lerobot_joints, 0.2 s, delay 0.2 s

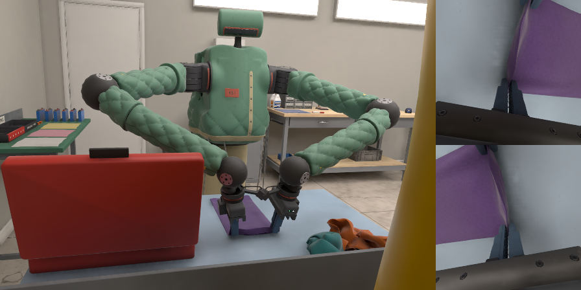R joints 86 42 -110 98 98 -68 -36, 743 -178 24, -20 14 -97, 98 -1 -20, 5. L joints 80 23 -102 90 95 -71 -24, 744 -45 22, -20 -13 -97, -98 1 20, 4. Torso joints 757. Base. Camera 1623 -450 504, -95 23 -22, 22 97 4
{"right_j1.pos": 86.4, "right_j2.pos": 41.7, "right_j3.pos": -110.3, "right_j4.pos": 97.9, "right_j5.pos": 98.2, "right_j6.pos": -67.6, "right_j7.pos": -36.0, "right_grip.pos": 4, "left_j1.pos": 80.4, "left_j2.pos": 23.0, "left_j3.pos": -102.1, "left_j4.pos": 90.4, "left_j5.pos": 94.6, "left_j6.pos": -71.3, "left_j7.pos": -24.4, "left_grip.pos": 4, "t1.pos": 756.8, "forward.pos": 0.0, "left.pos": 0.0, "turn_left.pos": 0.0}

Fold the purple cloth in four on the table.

{"right_j1.pos": 86.3, "right_j2.pos": 39.0, "right_j3.pos": -109.6, "right_j4.pos": 91.2, "right_j5.pos": 97.6, "right_j6.pos": -66.4, "right_j7.pos": -39.7, "right_grip.pos": 0, "left_j1.pos": 80.9, "left_j2.pos": 20.8, "left_j3.pos": -101.8, "left_j4.pos": 83.7, "left_j5.pos": 93.3, "left_j6.pos": -70.5, "left_j7.pos": -28.7, "left_grip.pos": 1, "t1.pos": 756.9, "forward.pos": 0.0, "left.pos": -0.1, "turn_left.pos": 0.0}
